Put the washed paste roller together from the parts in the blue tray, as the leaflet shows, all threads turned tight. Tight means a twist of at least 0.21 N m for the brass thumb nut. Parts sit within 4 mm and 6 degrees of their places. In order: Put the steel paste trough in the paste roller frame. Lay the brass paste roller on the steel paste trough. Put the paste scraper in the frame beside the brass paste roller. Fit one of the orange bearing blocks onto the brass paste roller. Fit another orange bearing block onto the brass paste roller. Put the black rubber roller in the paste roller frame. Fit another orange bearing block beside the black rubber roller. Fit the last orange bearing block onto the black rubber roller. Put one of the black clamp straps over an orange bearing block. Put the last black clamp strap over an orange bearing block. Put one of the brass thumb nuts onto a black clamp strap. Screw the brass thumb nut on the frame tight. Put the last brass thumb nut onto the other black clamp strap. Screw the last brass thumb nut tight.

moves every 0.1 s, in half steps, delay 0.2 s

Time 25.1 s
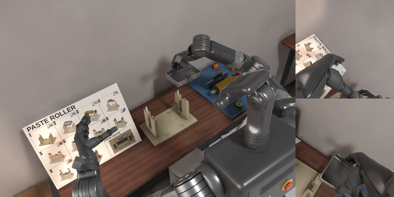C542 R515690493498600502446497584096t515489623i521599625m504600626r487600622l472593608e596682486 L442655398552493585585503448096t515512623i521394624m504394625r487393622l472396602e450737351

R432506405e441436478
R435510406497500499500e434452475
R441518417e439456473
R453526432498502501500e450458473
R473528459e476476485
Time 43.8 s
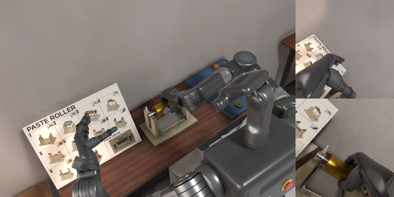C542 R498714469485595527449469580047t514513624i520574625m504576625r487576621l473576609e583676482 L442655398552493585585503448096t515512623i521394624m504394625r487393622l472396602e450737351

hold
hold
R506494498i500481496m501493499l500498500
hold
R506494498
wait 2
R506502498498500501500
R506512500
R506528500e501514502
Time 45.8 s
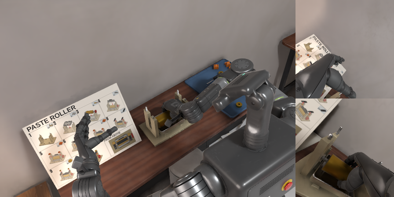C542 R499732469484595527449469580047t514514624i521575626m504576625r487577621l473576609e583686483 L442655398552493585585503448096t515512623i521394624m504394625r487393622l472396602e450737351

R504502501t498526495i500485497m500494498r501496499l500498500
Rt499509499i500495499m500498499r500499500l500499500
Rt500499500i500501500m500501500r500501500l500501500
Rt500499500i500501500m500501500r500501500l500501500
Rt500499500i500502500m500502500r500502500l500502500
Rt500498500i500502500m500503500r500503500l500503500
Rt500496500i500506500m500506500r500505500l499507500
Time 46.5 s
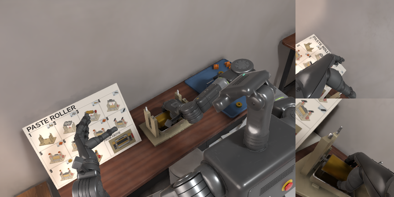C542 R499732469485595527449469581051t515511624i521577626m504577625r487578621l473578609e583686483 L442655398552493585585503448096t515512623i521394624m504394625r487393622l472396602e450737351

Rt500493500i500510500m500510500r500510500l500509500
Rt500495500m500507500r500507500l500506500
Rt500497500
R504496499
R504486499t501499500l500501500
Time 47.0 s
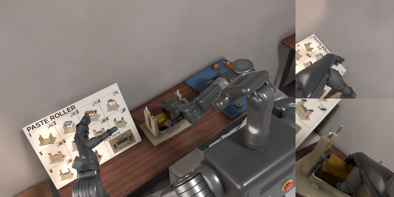C542 R499732469485595527449469581065t515507624i521587626m504587625r487588622l473588609e583686483 L442655398552493585585503448096t515512623i521394624m504394625r487393622l472396602e450737351

R504470499
R502442499e500466500
R502420499l500501500e499452498
R502402499e501444497
R504400501t500503500i500499500m500497500r500497500l500497500e502446495
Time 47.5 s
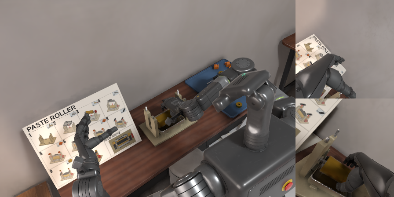C542 R499728469485595526449470581067t515506624i521587626m504587625r487588621l473589609e584684483 L442655398552493585585503448096t515512623i521394624m504394625r487393622l472396602e450737351

R511398507t500509500i500493500m500492500r500491500l500491500e511446496
R521404518497500499500t500512500i500490500m500488500r500488500l499489500e525452500
R548428540496500495500t500512500i500490500m500488500r500488500l499489500e556470510
R571456564494500494500t500510500i500488500m500488500r500488500l500489500e588484515
R589484579493500492500t500509500i500488500m500495500r500495500l500496500
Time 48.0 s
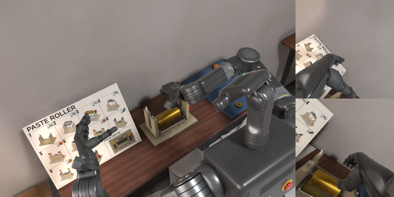C542 R501703471485596526449470581048t515515624i521580626m504578625r487578622l473579609e589670483 L442655398552493585585503448096t515512623i521394624m504394625r487393622l472396602e450737351

R593500582493500492500t499504500i500493500m500495500r500495500l500495500
R593514582492500490500t499503500i500496500m500497500r500497500
R590520581492498490500t500502499i500497499m500499500
R590526581492500490500t501511497i500493498m500497499e604524493
R589530579493500492500t500501500i500499500m500499500e599520486
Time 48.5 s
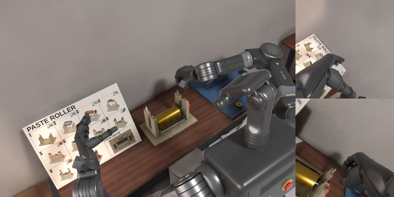C542 R522701490492598520447479582028t515525624i521567626m504567625r487567622l472569609e616673486 L442655398552493585585503448096t515512623i521394624m504394625r487393622l472396602e450737351

R589534579493500492500t500506499i500497499m500498499e589518481
R589536579492500490500t499497502i500504501m500500501
R588536579494500489500t500498501
R587538577495498491500i500503501
R588536579493500492500
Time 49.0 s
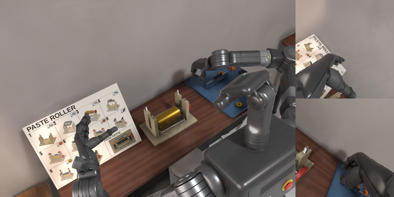C542 R543709509500599514445489583021t515530624i521564625m504566625r487567622l472569609e637678482 L442655398552493585585503448096t515512623i521394624m504394625r487393622l472396602e450737351

R587536577493500492500
R581534573493500492500
R573532563495500491500e529506486
R553522549e519500489
R537512532499500496500
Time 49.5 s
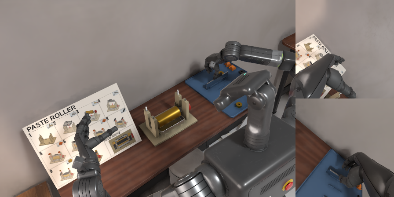C542 R564718528507599508444498583024t515528624i521566626m504566626r487567622l472569609e648682477 L442655398552493585585503448096t515512623i521394624m504394625r487393622l472396602e450737351

R515502514
hold
hold
hold
hold
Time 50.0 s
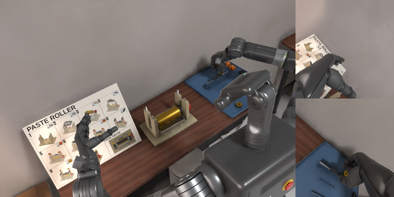C542 R570721533510599506444500583024t515528624i521566626m504566626r487567622l472569609e650682476 L442655398552493585585503448096t515512623i521394624m504394625r487393622l472396602e450737351

hold
R499498498
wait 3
R498490494
R493484487501500502500
R475488464503500509500
R460502440505502515500
R444514420507502521500
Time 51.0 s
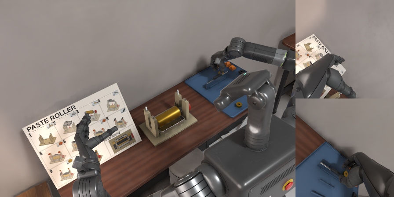C542 R569719532509599507444499583024t515528624i521566626m504566626r487567622l472569609e650682476 L442655398552493585585503448096t515512623i521394624m504394625r487393622l472396602e450737351

R438518409508502523500
R432518405509502525500
R432518405509502525500e488514508
R432520405509502525500
R434520404509502525500
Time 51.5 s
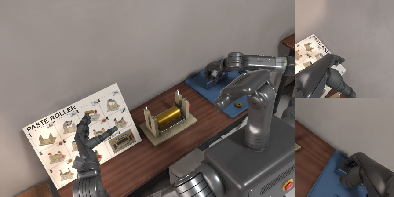C542 R554723512492599513447484583024t515528624i521566626m504566626r487567622l472569609e649686476 L442655398552493585585503448096t515512623i521394624m504394625r487393622l472396602e450737351

R432520405509502525500
R436518408509502525500
R441518417505502521500e436534523
R449516429504502518500
R462514452504500511500
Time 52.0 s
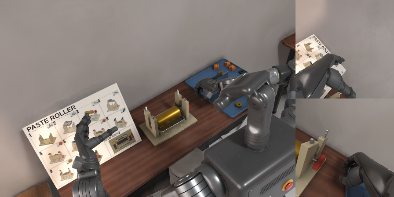C542 R537728490472594521454468582024t515528624i521566626m504566626r487567622l472569609e637694481 L442655398552493585585503448096t515512623i521394624m504394625r487393622l472396602e450737351

R473514471
R482510485
R489506493
R495502498
R497502497
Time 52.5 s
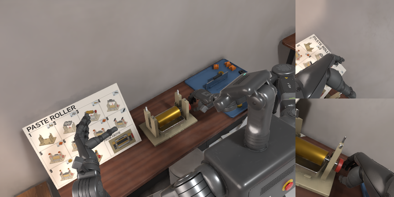C542 R529731481466591523456463582024t515528624i521566626m504566626r487567622l472569609e628698483 L442655398552493585585503448096t515512623i521394624m504394625r487393622l472396602e450737351

R497502497
R497502497
R499504498
hold
hold
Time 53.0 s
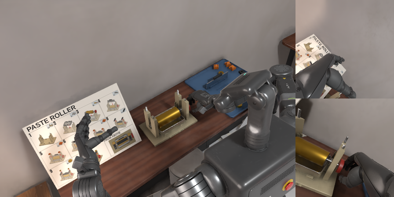C542 R528731480466591523456463582024t515528624i521566626m504566626r487567622l472569609e627699483 L442655398552493585585503448096t515512623i521394624m504394625r487393622l472396602e450737351

hold
R510496505
R521488512
R529472522499500498500
R534462530498500494500
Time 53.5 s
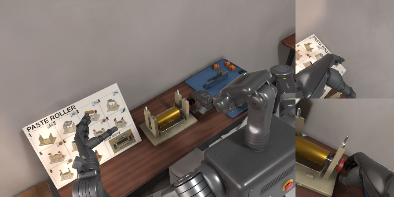C542 R530731481466591523456463582024t515528624i521566626m504566626r487567622l472569609e629699483 L442655398552493585585503448096t515512623i521394624m504394625r487393622l472396602e450737351

R545464554495498487500e557454488
R560476579493498479500e569452480
R568484595491498475500e570458475
R571486598491496475500e563466474
R571486600491496475500
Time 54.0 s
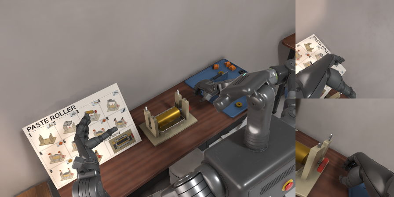C542 R541725495478596519451472583024t515528624i521566626m504566626r487567622l472569609e643689479 L442655398552493585585503448096t515512623i521394624m504394625r487393622l472396602e450737351

R571486598491496475500
R571488598491498475500
R571488598491498475500
R569488592491498475500
R560488580492496477500
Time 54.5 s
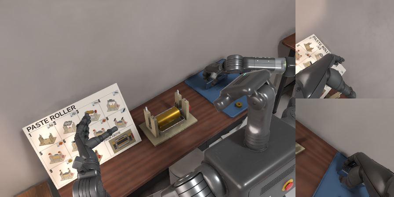C542 R559723519497599511445490583024t515528624i521566626m504566626r487567622l472569609e651684475 L442655398552493585585503448096t515512623i521394624m504394625r487393622l472396602e450737351

R544492559496496482500
R529494539499498490500e491490505
R513496519501500496500e498488501
Re498494501
hold
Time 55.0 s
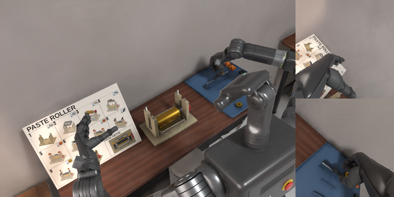C542 R569721533509599506443500582024t515528624i521566626m504566626r487567622l472569609e649682476 L442655398552494585585503448096t515512623i521394624m504394625r487393622l472396602e450737351

R501500497
hold
R502502499
R502512499
R501526497499500498500
R501538497
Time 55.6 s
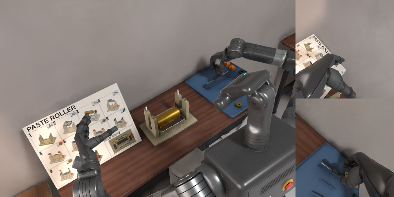C542 R569722533510599507443500582024t515528624i521566626m504566626r487567622l472569609e649682476 L442655398552493585585503448096t515512623i521394624m504394625r487393622l472396602e450737351

R499538498
R502530499
R502516499
hold
hold
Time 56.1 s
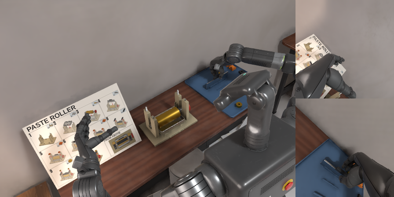C542 R569729533510599506443501582024t515528624i521566626m504566626r487567622l472569609e649685476 L442655398552493585585503448096t515512623i521394624m504394625r487393622l472396602e450737351

hold
Rt500505500i500494500m500494500r500495500l500494500
hold
Rt500505500i500494500m500494500r500495500l500494500
Rt500505500i500494500m500494500r500495500l500494500
Rt500504500i500494500m500494500r500495500l500494500
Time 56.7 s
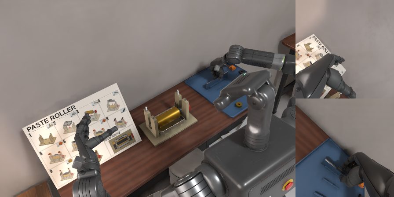C542 R569730533510599507443501582014t515532624i521561626m504561626r487563622l472563609e650685476 L442655398552493585585503448096t515512623i521394624m504394625r487393622l472396602e450737351

Rt500505500i500493500m500494500r500495500l500494500
Rt500503499i500497499m500498499r500493500l500494500
R499500498t500507497i500497498r500493500
Rm500499498
Rr500498499
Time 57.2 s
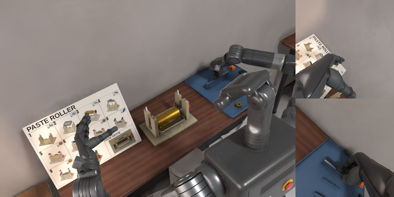C542 R569730533510599507443501582007t515534625i521556626m504556626r487555622l472554610e650685476 L442655398552493585585503448096t515512623i521394624m504394625r487393622l472396602e450737351

Rt501507498r501497499
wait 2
R502486499
R499472498
R493452492501502502500
R480440480503502503500
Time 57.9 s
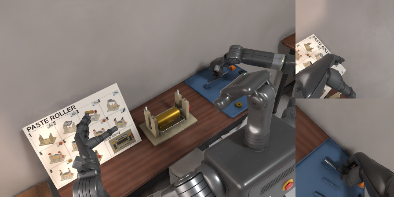C542 R569729533511599506442501582007t515534624i521556625m504556625r487554623l472553610e650685476 L442655398552493585585503448096t515512623i521394624m504394625r487393622l472396602e450737351

R457434458506506506500
R434434439509508507500e469474515
R421438428510510509500
R418436425510510509500
R420438424510510509500
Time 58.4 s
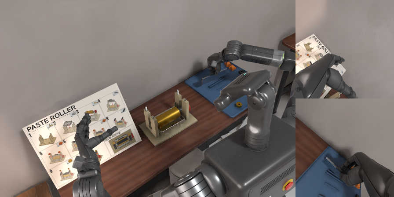C542 R560716524507599511446495584007t516534624i521557626m504556625r488552622l472553610e644680479 L442655398552493585585503448096t515512623i521394624m504394625r487393622l472396602e450737351

R419438422510510509500
R420438424510510509500e421462522
R420438424510510509500e415454517
R418438423512508509500
R418440423512510509500
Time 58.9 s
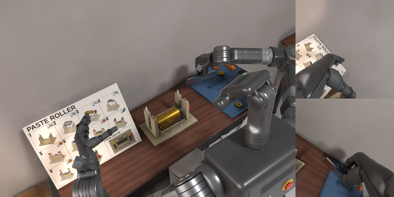C542 R540701506500598519454483587007t516535624i521557626m504556625r488552622l472553610e627672484 L442655398552493585585503448096t515512623i521394624m504394625r487393622l472396602e450737351

R418446423510510509500
R417450421510510511500t499506499r500498499e387452491
R416460417510510511500e391432475
R413468416512510511500e394410457
R413482416512510511500e394404440
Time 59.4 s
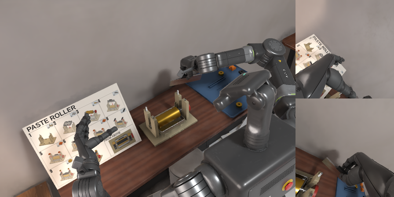C542 R519688488494596528463472589007t516534624i521557626m504556625r487552622l472553610e601660483 L442655398552493585585503448096t515512623i521394624m504394625r487393622l472396602e450737351

R414492418512510511500e394412429
R428518430510510509500e402450439
R445540447507508508500e416492460
R470548470e445516483
R490538489e476516498
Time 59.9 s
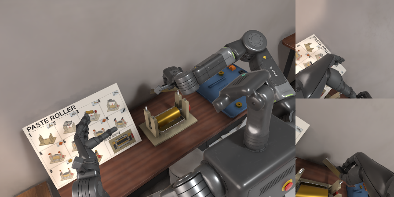C542 R499688469489592537474461588007t516534625i521557626m504556625r487552622l472553610e577645469 L442655398552493585585503448096t515512623i521394624m504394625r487393622l472396602e450737351

R502520499
R504508499
hold
hold
hold
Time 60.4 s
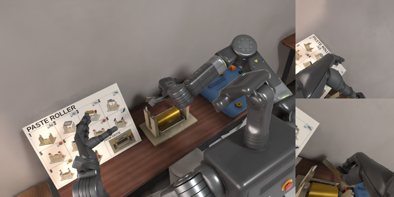C542 R496695467488592538475460588007t516534625i521557626m504556625r487552622l472553610e574647469 L442655398552493585585503448096t515512623i521394624m504394625r487393622l472396602e450737351

hold
R504496501
R507496502
hold
hold
hold
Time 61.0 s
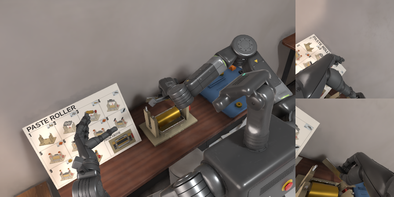C542 R496695467488592538475460588007t516534625i521557626m504556625r487552622l472553610e574647469 L442655398552493585585503448096t515512623i521394624m504394625r487393622l472396602e450737351

R504500499504498501500
R503502497507494502500
R505508496511490502500t498506498
R506516498511488502500
R506528498509490501500
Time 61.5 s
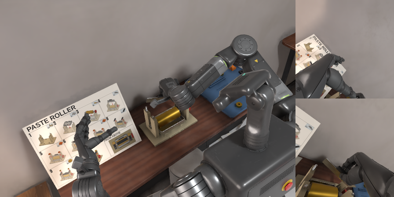C542 R496695467486590541472457586007t516534625i521557626m504556625r487552622l472553610e575647469 L442655398552493585585503448096t515512623i521394624m504394625r487393622l472396602e450737351

R504538499
R504540499503490497500
R504536499506482492500
R504530499508474487500e510500505
R503530497509470484500
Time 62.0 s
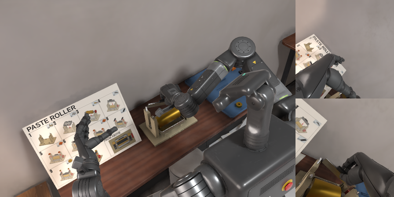C542 R496703467484588544465453581007t515534625i521557626m504556625r487552622l472553610e574651471 L442655398552493585585503448096t515512623i521394624m504394625r487393622l472396602e450737351

R503526497508474487500
R503522497506482492500
R502518499503490497500
R502516499
R503512501
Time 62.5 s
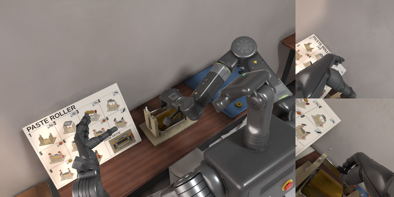C542 R497711467484587547445453569007t515534624i521557626m504556625r487552622l472553610e577652473 L442655398552493585585503448096t515512623i521394624m504394625r487393622l472396602e450737351

R503508501
R503506501
R502504499
R501504502497500499500
R500502506495500498500
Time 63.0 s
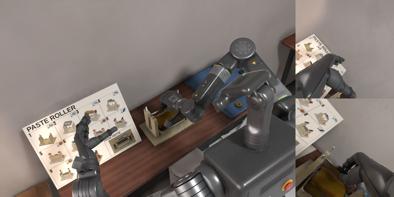C542 R496713467483587547445452569007t515535624i521557626m504555625r487552622l472553610e576654473 L442655398552493585585503448096t515512623i521394624m504394625r487393622l472396602e450737351

R498500511489500493500
R495498515481500490500e512498504
R493498517475500483500e515498505
R492496520471500483500e517498507
R491498522470500481500e510502505
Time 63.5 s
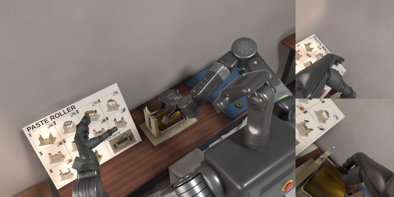C542 R495713469490592537442464573007t515535624i521557626m504555625r487552622l472553610e579653474 L442655398552493585585503448096t515512623i521394624m504394625r487393622l472396602e450737351

R490498520468500482500
R491500518470500481500
R493502517471500485500
R496504514476500487500
R498508513481500488500
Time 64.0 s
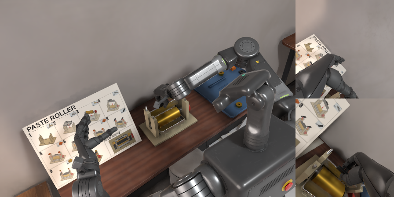C542 R493713472505599513439492579007t515535624i521557626m504555625r487552622l472553610e580655476 L442655398552493585585503448096t515512623i521394624m504394625r487393622l472396602e450737351

R501512508488500491500
R501512504
hold
R502502499t501506499m500499500r500498499l500499500
hold
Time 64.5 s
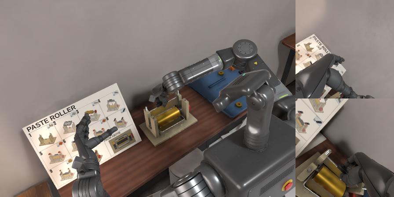C542 R493715474511599504439503579004t514536624i521555625m504555625r487552622l472553610e579658476 L442655398552493585585503448096t515512623i521394624m504394625r487393622l472396602e450737351

hold
hold
R503498497501498504500
R505498496503496509500
R508498493505494515500
R510500492506492517500
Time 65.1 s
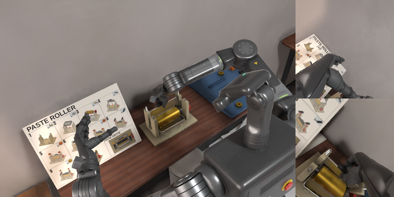C542 R493716473508600505438501578003t515537624i521555625m504554625r487552622l472552610e580658477 L442655398552493585585503448096t515512623i521394624m504394625r487393622l472396602e450737351

R508504493505494513500i499496499m500499500r501498499l500499500
R507510495503496508500i499495499e510504505
R505514496i499494499e503500501
R503516497501500502500
R503518497
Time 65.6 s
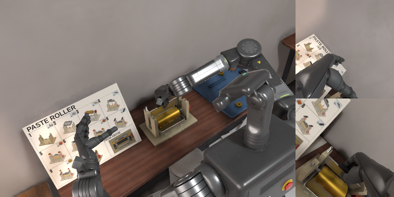C542 R493717473498600509435492576002t515538624i521556626m504554625r488551621l473551610e584659479 L442655398552493585585503448096t515512623i521394624m504394625r487393622l472396602e450737351

R503518497
hold
R504506499
hold
hold
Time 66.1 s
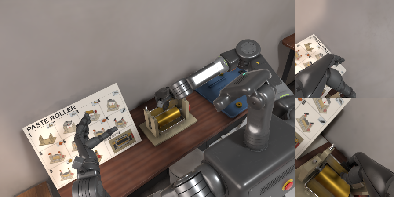C542 R493720473498600509435492576002t515538624i520556626m504554625r488551621l473551610e584660479 L442655398552493585585503448096t515512623i521394624m504394625r487393622l472396602e451737351

hold
R504498499500500500500
R504496499501500502500
R504494499503498503500i500495498m500498499r500501500
R504492501504498505500
R504492501506496504500
R503494501506494504500
R503496501
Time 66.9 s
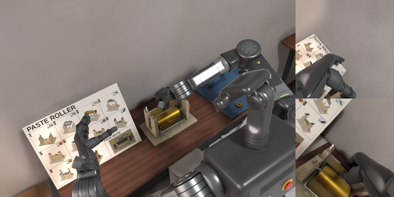C542 R493719473496599510435489575002t516538624i521555626m504553625r488552621l473551610e585660479 L442655398552493585585503448096t515512623i521394624m504394625r487393622l472396602e450737351

hold
hold
hold
hold
R504498501499500503500
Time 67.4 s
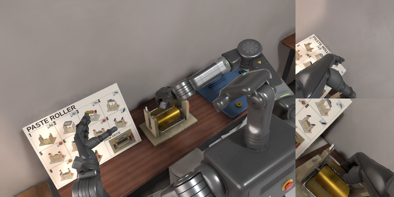C542 R493719473494599513433487573002t516537624i521555626m504553625r488552621l473551610e585660479 L442655398552493585585503448096t515512623i521394624m504394625r487393622l472396602e451737351

R503500501499498503500
hold
R503500501498498501500
R503498501498498501500
R503498501
R503498501501498502500
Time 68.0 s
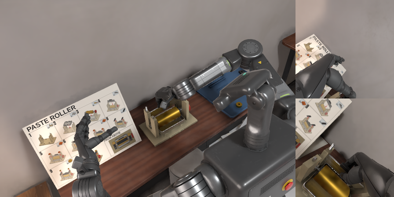C542 R493720473493599511432487572002t516537624i521555626m504553624r488552621l473551610e587661480 L442655398552493585585503448096t515512623i521394624m504394625r487393622l472396602e451737351

R503498501499498503500
R503498501
R503498501498498501500
R503498501498498501500
R503500503
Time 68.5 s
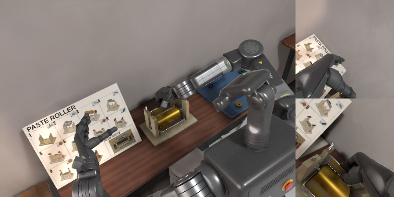C542 R493720473492599510431487572002t516537624i521555626m504553624r488552621l473551610e587661480 L442655398552493585585503448096t515512623i521394624m504394625r487393622l472396602e451737351

R503500503496500501500
R503500501496502499500t498504499
R504500501496502499500
R504500499
hold
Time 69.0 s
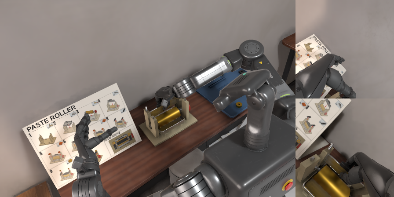C542 R493720474492599507431489572002t516537624i521555626m504553624r488552621l473551610e588662481 L442655398552493585585503448096t515512623i521394624m504394625r487393622l472396602e451737351

hold
Rt498508497i500494498
Rt499513495i500492497m500498499r500499500
R504496501499500503500t499514495i500491497
R504494501498500505500i499490497m500497499l500499500
R504492501496500506500i499490496r500499500
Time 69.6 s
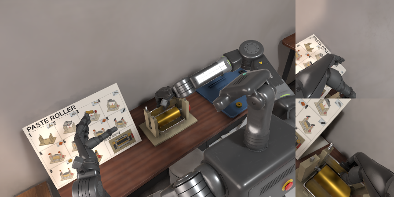C542 R493721474492599507432489572000t516539624i521555626m504553624r488551621l473551610e588662481 L442655398552493585585503448096t515512623i521394624m504394625r487393622l472396602e451737351

R504494501496500506500
R504496501498500505500
R503498501498498505500
hold
R503498501499500503500
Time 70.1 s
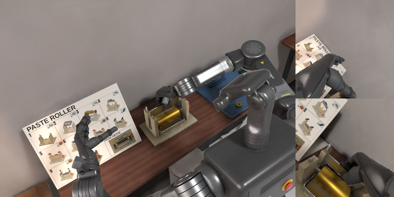C542 R493720474488599504432489573000t516539624i521555626m504553625r488550621l473550610e590663482 L442655398552493585585503448096t515512623i521394624m504394625r487393622l472396602e451737351

R504498499
hold
hold
R504498499500502500500
hold
